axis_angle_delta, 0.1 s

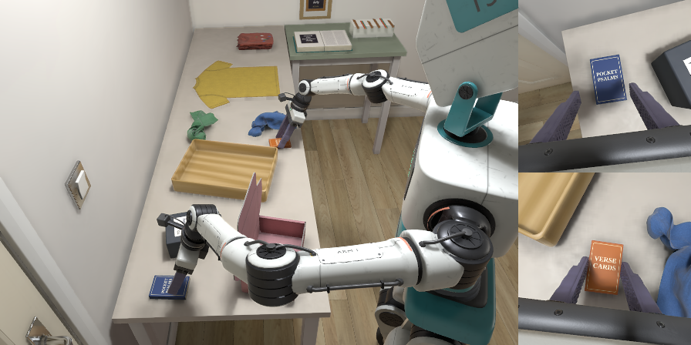R 644 -473 21, 35 20 -91, 49 -87 0, 55. L 653 278 86, 37 13 -92, 34 -94 0, 84. Base. Camera 178 733 988, 32 -68 -66, -92 -40 -3

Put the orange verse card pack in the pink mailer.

right position: 0.0 0.0 0.0; rotation: -0.99 -0.02 0.16 0.1; gripper: 5.2
left position: 1.0 -0.6 -0.2; rotation: 0.22 -0.83 0.51 0.9
base: 0.0 0.0 0.0
